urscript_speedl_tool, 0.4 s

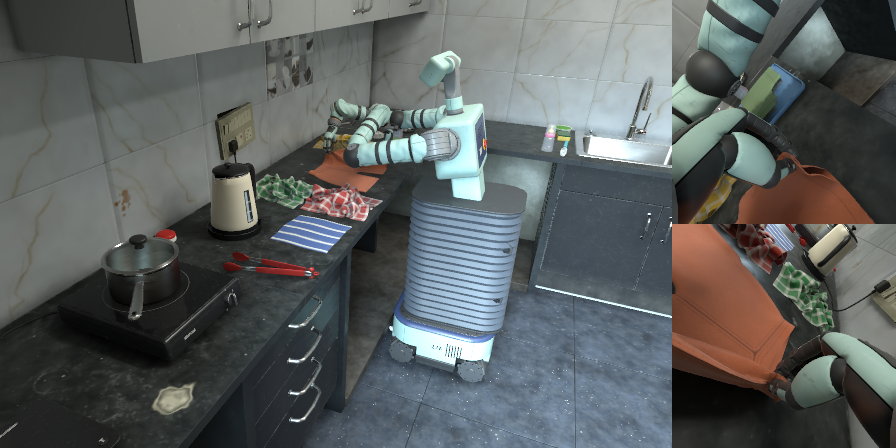R -11 715 2173, 0 100 0, -52 0 -85, 0, tips 15 38 102, 18 48 105, 4 45 104. L 245 673 2110, 0 100 1, -42 1 -91, 0, tips 10 -38 102, 19 -44 104, 3 -47 105. Base. Camera 1597, 1 45 89, 100 -2 0

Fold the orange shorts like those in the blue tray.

speedl(in_tool([0.009, 0.056, -0.035, 0.07, -0.03, 0.02]), a=5) # right
rq_move(255) # right
set_thumb([0.000, 0.000, 0.000]) # right
set_index([-0.001, -0.004, -0.001]) # right
set_middle([0.000, 0.000, 0.000]) # right
speedl(in_tool([0.001, 0.105, -0.058, 0.15, 0.01, -0.03]), a=5) # left
rq_move(255) # left
set_thumb([0.000, 0.000, 0.000]) # left
set_index([0.000, 0.000, 0.000]) # left
set_middle([0.000, 0.000, 0.000]) # left
set_base([0.000, 0.000, 0.000])
